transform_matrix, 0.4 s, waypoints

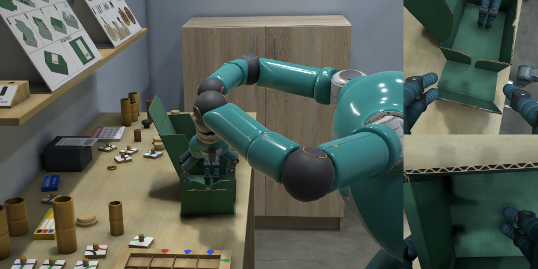R 488 -97 20, 1 -2 -100, -4 100 -2, 76, tips 0 -46 146, 12 49 146, -12 47 146. L 480 148 110, 9 -55 -83, -97 -22 5, 85, tips 0 52 146, 12 -51 146, -12 -50 147. Base. Camera 368 1558 635, 8 -95 -29, -100 -8 -3
right matrix: -0.999 -0.037 0.015 0.488 -0.037 0.999 -0.023 -0.097 -0.014 -0.023 -1.000 0.020; gripper: 0.076; thumb: 0.000 -0.046 0.146; index: 0.012 0.049 0.146; middle: -0.012 0.047 0.146
left matrix: 0.210 -0.974 0.085 0.480 -0.805 -0.222 -0.550 0.148 0.555 0.047 -0.831 0.110; gripper: 0.085; thumb: 0.000 0.052 0.146; index: 0.012 -0.051 0.146; middle: -0.012 -0.050 0.147
base: 0.000 0.000 0.000

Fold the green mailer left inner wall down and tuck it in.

right matrix: -0.999 -0.041 0.006 0.486 -0.042 0.997 -0.058 -0.100 -0.003 -0.058 -0.998 0.010; gripper: 0.062; thumb: 0.000 -0.042 0.146; index: 0.012 0.044 0.147; middle: -0.012 0.043 0.147
left matrix: 0.667 -0.716 0.206 0.477 -0.561 -0.665 -0.494 0.159 0.490 0.214 -0.845 0.113; thumb: 0.000 0.051 0.146; index: 0.012 -0.051 0.147
